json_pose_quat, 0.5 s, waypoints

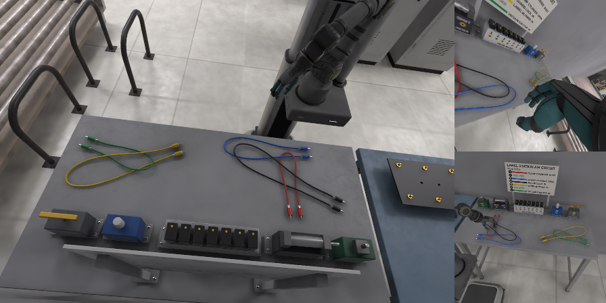R 279 -213 236, -4 -2 -100, 55 -84 0, 29, tips 13 19 104, 20 60 105, 5 60 105. Base. Camera 906 -431 825, -52 6 -85, -7 99 11
{"arm": {"position": [0.279, -0.213, 0.236], "rotation": [0.006, 0.958, 0.286, -0.022], "gripper": 0.029, "thumb": [0.013, 0.019, 0.104], "index": [0.020, 0.060, 0.105], "middle": [0.005, 0.060, 0.105]}, "base": [0.000, 0.000, 0.000]}

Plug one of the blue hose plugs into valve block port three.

{"arm": {"position": [0.301, -0.160, 0.188], "rotation": [-0.002, 0.999, -0.030, -0.037], "thumb": [0.013, 0.018, 0.104]}}
